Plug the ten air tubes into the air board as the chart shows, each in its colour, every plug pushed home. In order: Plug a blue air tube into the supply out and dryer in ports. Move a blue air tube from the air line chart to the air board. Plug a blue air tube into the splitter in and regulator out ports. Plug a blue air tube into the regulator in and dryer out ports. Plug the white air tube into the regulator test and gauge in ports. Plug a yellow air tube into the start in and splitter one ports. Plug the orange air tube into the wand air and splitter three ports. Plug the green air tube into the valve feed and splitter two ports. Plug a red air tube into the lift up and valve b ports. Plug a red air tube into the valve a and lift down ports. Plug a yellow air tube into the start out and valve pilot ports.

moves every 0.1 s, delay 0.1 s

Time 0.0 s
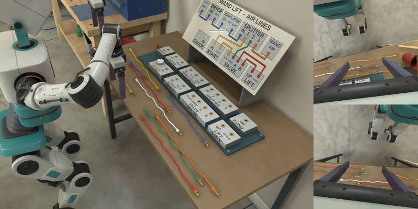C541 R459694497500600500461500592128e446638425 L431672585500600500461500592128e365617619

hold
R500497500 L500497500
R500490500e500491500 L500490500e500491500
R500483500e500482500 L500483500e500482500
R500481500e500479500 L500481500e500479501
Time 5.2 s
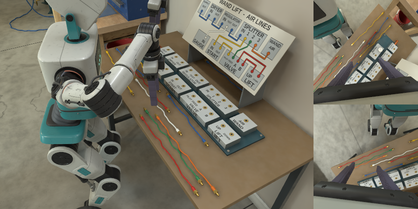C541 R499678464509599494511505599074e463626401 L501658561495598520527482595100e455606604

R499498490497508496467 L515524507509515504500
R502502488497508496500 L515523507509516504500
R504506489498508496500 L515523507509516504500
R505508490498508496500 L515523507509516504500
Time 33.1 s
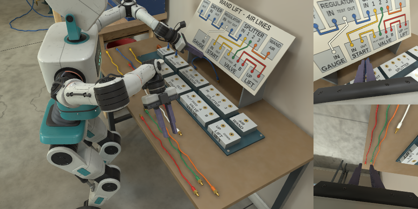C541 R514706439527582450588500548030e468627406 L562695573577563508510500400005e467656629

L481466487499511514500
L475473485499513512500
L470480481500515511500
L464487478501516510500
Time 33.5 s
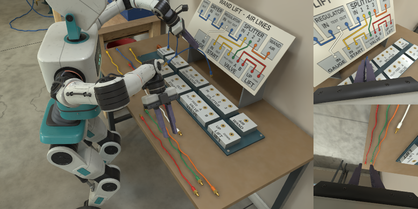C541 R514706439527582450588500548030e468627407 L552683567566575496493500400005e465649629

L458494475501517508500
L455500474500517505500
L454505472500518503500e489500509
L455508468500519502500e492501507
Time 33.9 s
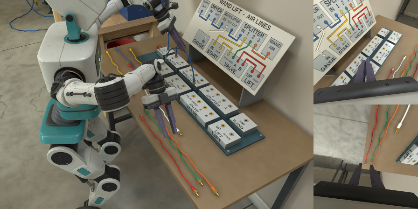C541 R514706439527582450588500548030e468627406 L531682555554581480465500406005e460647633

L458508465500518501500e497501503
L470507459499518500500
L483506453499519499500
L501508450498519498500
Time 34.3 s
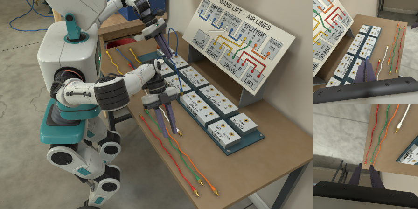C541 R514706439527582450588500548030e469626406 L517685538547581466440501420005e463647631

L514511452496517497500
L519521457494512495500
L518529460492507493500
L517531460491504492500e515524485
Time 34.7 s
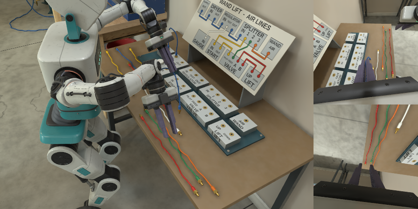C541 R514706439527582450588500548030e469626407 L524693518544575451426499433005e473655622

L518529459491501491500e516523481
L518529459491499491500
L517532460491499492500
L514537465491500492500
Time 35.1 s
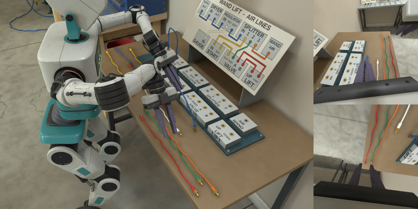C541 R514706439527582450588500548030e469626407 L531706500551563442425500434005e479667613

L512541471492500492500
L511544475493499493500
L509547478495499495500e497543482
L507548482496500497500
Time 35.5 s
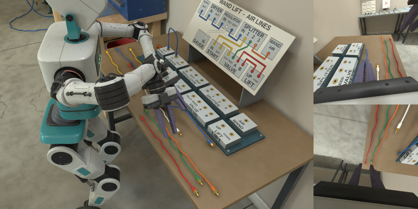C541 R514706439527582450588500548030e469626407 L535722489556553436425500434005e480682607

L506545485
L505537489
L503527493
L501514497
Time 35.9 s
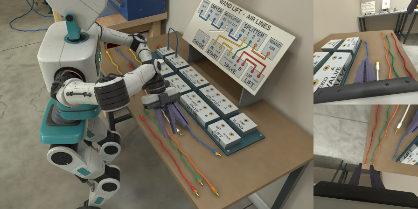C541 R514706439527582450588500548030e468626407 L537741483557550435425500434005e477698598

L500505499
hold
hold
L504500496
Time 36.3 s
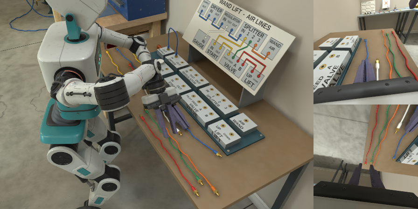C541 R514706439527582450588500548030e468626406 L537742483557550435425500434005e477699598

L509499490500501500500e507494490
L512499485500506499500e512483488
L513500482500512499500e517471486
L513501482500516500500
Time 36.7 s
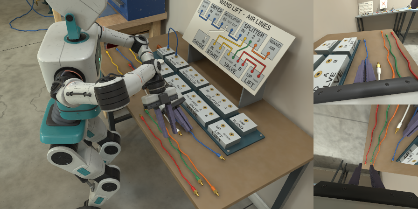C541 R514706439527582450588500548030e468626407 L541742478553550432421500439005e480695594

L512500483500516501500
L510500488500512501500
L510499494500508500500
L507499498500504499500
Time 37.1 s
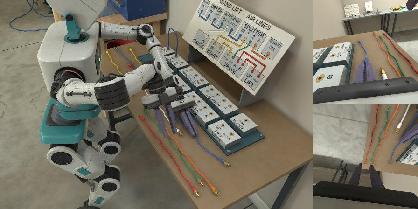C541 R514706439527582450588500548030e469626407 L545742471537550422410499457005e488675584

hold
hold
hold
L500500500500500500522
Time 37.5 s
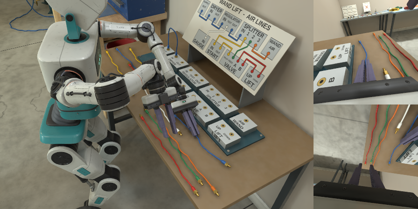C541 R514706439527582450588500548030e469626407 L547742471536550421409500459005e489669579

hold
hold
hold
hold
hold
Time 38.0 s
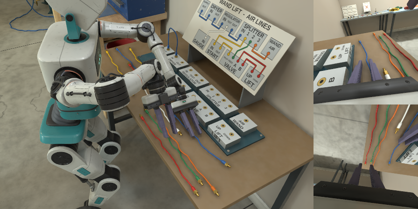C541 R514706439527582450588500548030e469626407 L547742471536550421409500459027e489669579

hold
hold
Le501495496
hold
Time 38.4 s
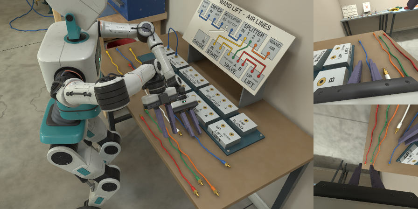C541 R514706439527582450588500548030e469626407 L547742471536550421409500459027e489669579

Le501492494
L499500500
L499497501500500500504e501487494
L499488503e499483500
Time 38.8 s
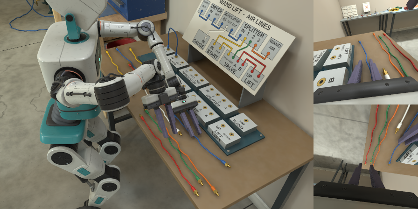C541 R514706439527582450588500548030e468626407 L546741471536550421409500459027e490665576

R499498499500499500500e499499500 L497478505501499501500e499479508
R496491497499497500500e492499492 L492474508504497505500e499472511
R493483494500495500500e485499487 L487472508507496508500e497480519
R495483495500493500500e484498487 L482473517509496510500e495485528
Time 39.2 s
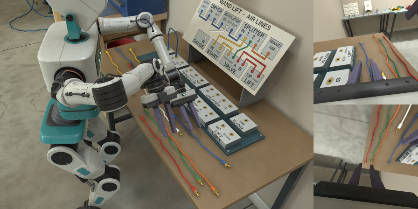C541 R513702437529582451586500551030e465626404 L544731474535556425411497455031e489655582

R502487500500492500500 L480474532510495512500e492478531
R510493503499492500500 L477478542510495512500
R518499504500493500500 L475483546509496511500
R526506504500494500500 L471487545508496510500
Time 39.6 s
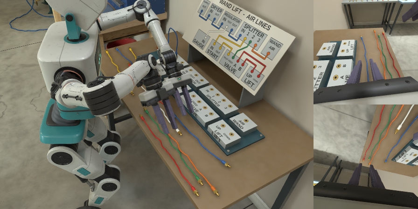C541 R515698438535582454580500560030e462626401 L536722488531570436415490448031e486647592

R534509505500494499500 L467489543508496510500
R539511509500494499500 L462491539508496510500
R544512514500494500500 L458491534508496510500
R547512520500493500500e524503526 L457493527509496510500e482475512
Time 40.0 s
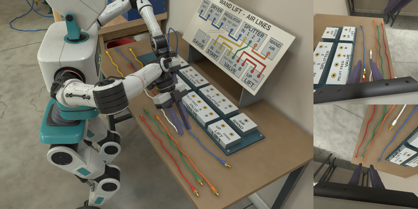C541 R533703441539582458574500568030e471629407 L519716508524582448421485440031e476634608

R547512525500493499500e525503530 L458494520508496510500e485476505
R544512530500494499500 L461495514508496510500e489481501
R541512535500494499500 L465496511508496510500
R538511540501493499500 L469498508508495510500
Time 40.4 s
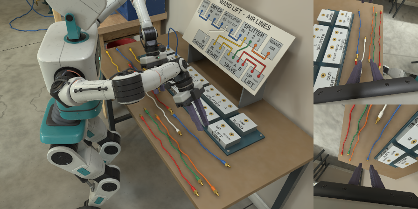C541 R550708452542582460568501573030e479630418 L504713515516589458426483435031e471627610

R534511543501493499500 L473499507509495510500
R528511545500492499500 L479500510510495511500
R523511546500491499500 L486503516510495513500
R517510544501491499500 L493505522511494514500
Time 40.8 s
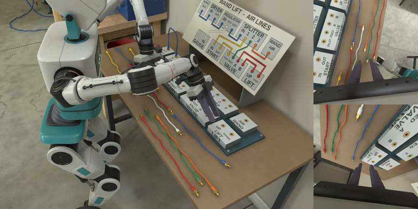C541 R566713472546582466558501581030e491637438 L493713521503597474436482425031e470622606

R511510540501491499500 L500507528511494514500
R507509536500490499500 L504508532512494513500
R505508535500490499500 L505509534512493513500
R505508534501491500500 L505509534512493514500
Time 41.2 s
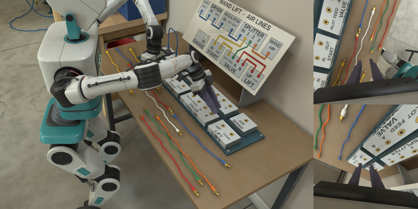C541 R570717489551582473546500589030e494641448 L494716534484598491448484416031e473626604

R505508533500491500500 L506510534512494514500e509509491
R505509533500491500500 L506511533512494513500
R505509534500491499500 L505511533512494513500
R505511534501490499500 L505511533512494513500
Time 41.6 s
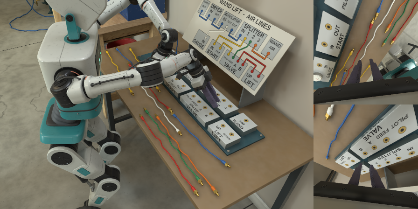C541 R572721503554582480534500594030e495645457 L497721549464593506459490409031e478631600

R505512533501490500500 L506512533512494513500
R504513528500492500500 L505513529511494512500e512525494
R503513522500493500500 L504514524509495510500e511527496
R502510514500495500500 L502511515506497506500
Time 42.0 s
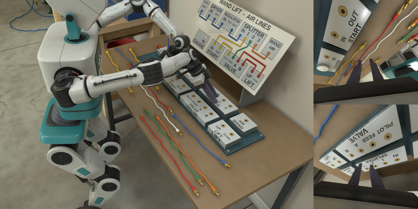C541 R574727515556582487522500598030e495651465 L499727562447583516469498405031e483641597

L501505505503499502500
hold
R500500500 L500500500
hold
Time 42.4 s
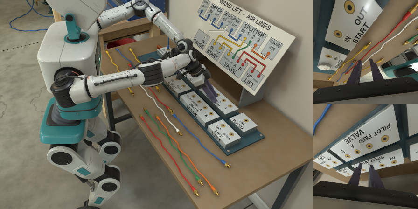C541 R575728517556582488520500598030e495652466 L499728563445582517469500405031e484643596

R500500500 B498500496
B493500485
B486500470
R500499498 B479501456
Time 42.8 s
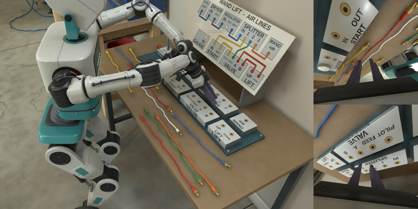C541 R573728512556582486523500597030e493652464 L499728560446582519467500406031e484643595

B473501445
R499499499 L500500499 B468502437
R499499499 B466502431
B465502428
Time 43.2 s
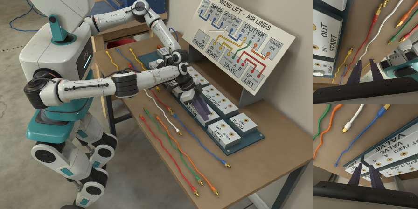C541 R554728478552582476542500591030e466651446 L492728540451582529448500414031e484643576

B466502429
B468502433
B472502441
L500500500500500500500 B477502451
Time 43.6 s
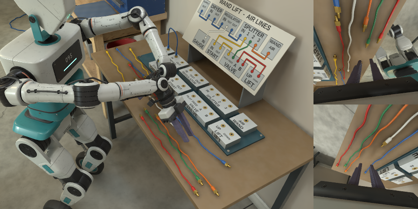C541 R532728451547582467558500581030e443651437 L482728523457582538433500425031e482643562

B482501463
R501501501 L501500501 B489500477
B497500492
R502501502 L501501501 B509500502
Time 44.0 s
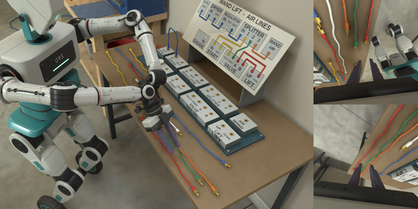C541 R519728438544582462566500575030e425651433 L476728516461582542426500432031e479643553

B523500508
R501502500500500500500 B536500511
B547501514
B555501516
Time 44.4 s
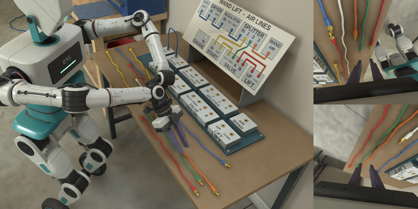C541 R535728438545582464563500577030e441652429 L489728513460582541429500430031e491643550

B559501518
B558501518
B554501517
B547501515
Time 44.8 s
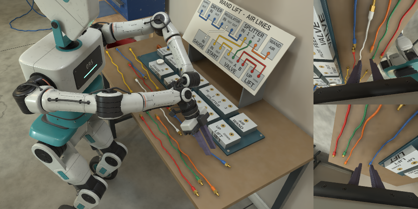C541 R562728436547582466559500581030e469652422 L513728509458582539433500426031e513643546

B536500511
B523500507
hold
L499499501
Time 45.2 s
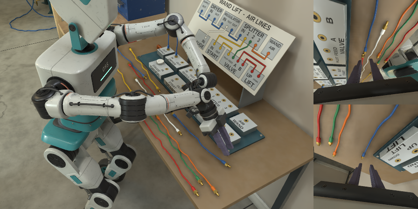C541 R575728436547582467557500582030e481652420 L523728508456582538434500425031e522643545

R499498500
hold
hold
hold
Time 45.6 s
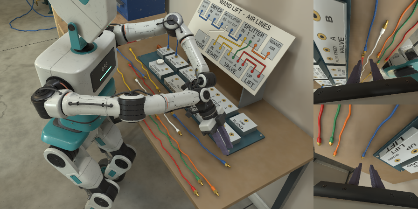C541 R574728436547582467557500582030e481652420 L523728508457582538434500425031e522643545

hold
R498509497500501500500 L500510497500501500500
R497520493500502500500 L501520495500502500500
R497527493500503500500 L501526495500503500500
R497527494500503500500 L500527496500503500500
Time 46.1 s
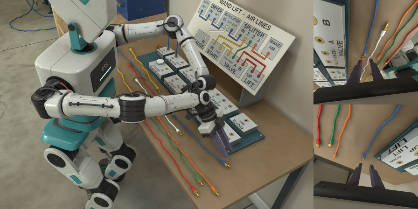C541 R573734434547582466559500581030e481655420 L523734507457582538433500426031e522647542

R498522497 L500523498500502500500
R499516499 L500516498
R500510500 L500509499
R500506500 L500506500
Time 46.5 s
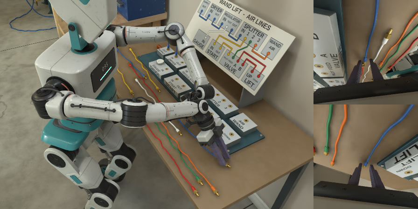C541 R572742433546582465561500580030e482659420 L523742506458582540431500428031e523652540

hold
hold
R500500500500500500470 L500500500500500500469
hold
hold
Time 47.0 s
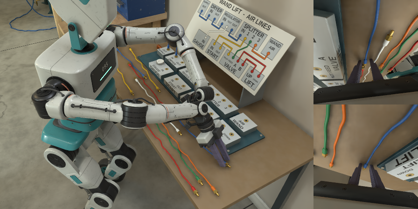C541 R572743433546582465560500580030e482660421 L523743506458582540431500428031e523653539

hold
hold
hold
hold
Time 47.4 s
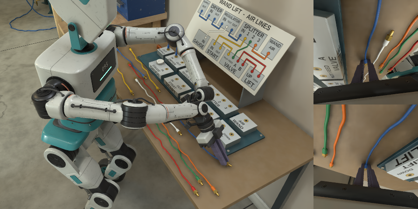C541 R572743433546582465561500580012e482660421 L523743506458582540431500428015e523653539

hold
L500500500500500500510
L500499500500500500504
L501499499
L503500498
L503500498
L501500499
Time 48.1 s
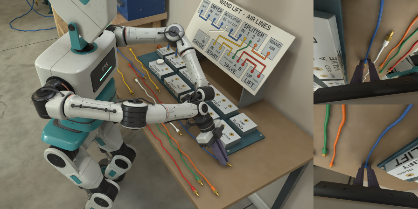C541 R572743433546582465561500580012e482660421 L524743506458582540431500428019e523653539

hold
L500500500500500500482
L500500500
L500501500
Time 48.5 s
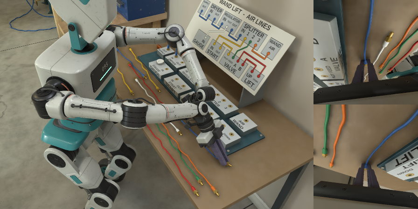C541 R572743433546582465561500580012e482660421 L524743505458582539431500428012e523653539

hold
hold
R499493498504502502500 L500493500498502497500
R498485496509504503500 L501486499495504494500
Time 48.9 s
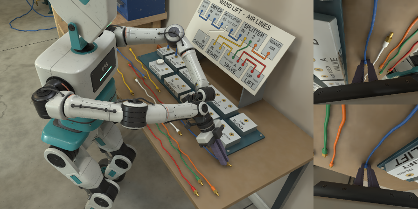C541 R572743433546582465561500580012e482660421 L524743505458582540431500428012e523653538

R496480492513506503500 L504481497493505492500
R494481488515508504500 L507481495492505491500e499484521
R492483485517509504500 L511482492491506491500
R490484484517509503500 L513484491490506491500
